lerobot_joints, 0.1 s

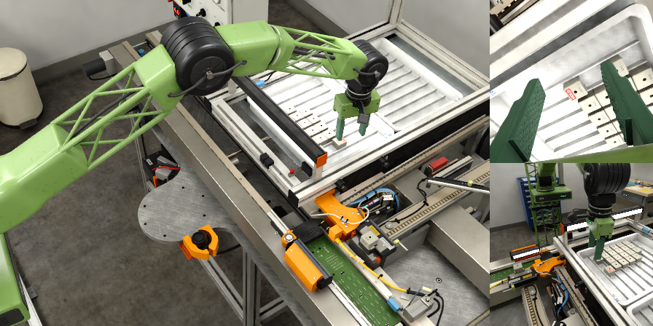R joints 1 59 57 -2 65 -80, 1104 -33 264, -3 -3 -100, -98 17 2, 58. Torso joints 789. Base. Camera 344 -884 1380, 30 59 -74, 89 -45 0
{"j1.pos": 1.4, "j2.pos": 59.5, "j3.pos": 56.9, "j4.pos": -2.1, "j5.pos": 65.2, "j6.pos": -80.5, "grip.pos": 56, "t1.pos": 788.5, "forward.pos": 0.0, "left.pos": 0.0, "turn_left.pos": 0.0}

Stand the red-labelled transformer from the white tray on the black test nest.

{"j1.pos": -0.2, "j2.pos": 60.6, "j3.pos": 55.0, "j4.pos": -0.7, "j5.pos": 65.2, "j6.pos": -88.0, "grip.pos": 56, "t1.pos": 788.5, "forward.pos": 0.0, "left.pos": 0.0, "turn_left.pos": 0.0}
